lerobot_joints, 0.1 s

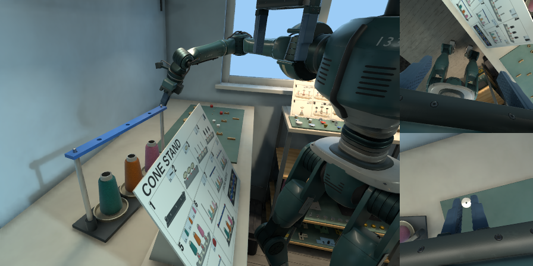R joints 102 87 -111 103 -114 69 61, 443 -532 996, 32 -28 -90, -63 -77 2, 16. L joints 127 13 -89 92 -53 98 -98, 352 -9 1257, 0 0 -100, 0 -100 0, 110. Torso joints 455. Base. Camera 689 363 1295, -38 -82 -42, -91 41 3
{"right_j1.pos": 102.4, "right_j2.pos": 86.8, "right_j3.pos": -111.2, "right_j4.pos": 103.2, "right_j5.pos": -114.3, "right_j6.pos": 68.8, "right_j7.pos": 61.4, "right_grip.pos": 14, "left_j1.pos": 126.9, "left_j2.pos": 13.5, "left_j3.pos": -88.8, "left_j4.pos": 92.5, "left_j5.pos": -53.4, "left_j6.pos": 97.6, "left_j7.pos": -98.1, "left_grip.pos": 100, "t1.pos": 454.6, "forward.pos": 0.0, "left.pos": 0.0, "turn_left.pos": 0.0}

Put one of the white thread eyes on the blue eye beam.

{"right_j1.pos": 102.2, "right_j2.pos": 80.4, "right_j3.pos": -109.1, "right_j4.pos": 102.2, "right_j5.pos": -111.5, "right_j6.pos": 68.8, "right_j7.pos": 58.5, "right_grip.pos": 8, "left_j1.pos": 126.9, "left_j2.pos": 13.5, "left_j3.pos": -88.8, "left_j4.pos": 92.5, "left_j5.pos": -53.4, "left_j6.pos": 97.6, "left_j7.pos": -98.1, "left_grip.pos": 100, "t1.pos": 454.5, "forward.pos": -0.1, "left.pos": 0.0, "turn_left.pos": 0.0}
